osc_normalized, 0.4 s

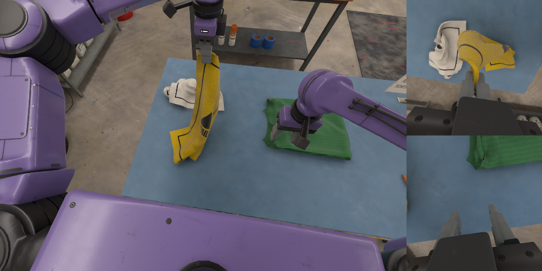R 397 -201 1040, 0 0 -100, 0 -100 0, 50. L 551 66 1175, -1 0 -100, -100 -1 1, 7. Base. Head 9 63. Camera 113 9 1535, 45 7 -89, 15 -99 0

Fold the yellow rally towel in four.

[0.000, 0.000, 0.000, 0.000, 0.000, 0.000, -0.06, 0.005, -0.005, -0.006, 0.000, 0.000, 0.000, 0.87, 0.000, 0.000, 0.000, 0.000, 0.000]
